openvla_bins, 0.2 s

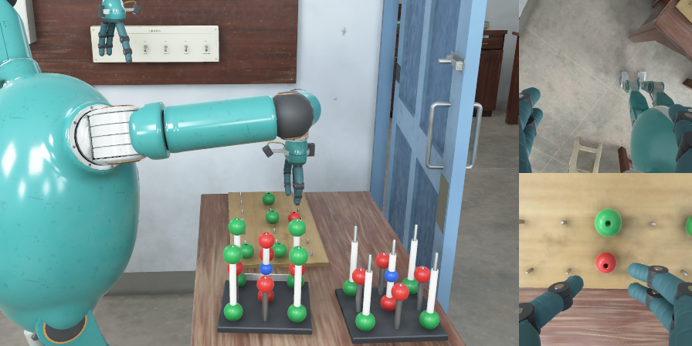R 90 54 1554, -1 94 34, -13 -34 93, 45, tips 0 -32 145, 12 31 147, -12 31 147. L -398 -332 1705, 0 94 34, 61 27 -74, 126, tips 0 75 145, 12 -74 147, -12 -74 147. Base. Camera 657, 1 -94 -34

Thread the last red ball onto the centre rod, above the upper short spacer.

128 140 133 127 128 128 92 128 128 128 128 128 128 128 128 128 128 128 128 128 128 128 255 128 128 128 128 128 128 128 128 128 128 128 128
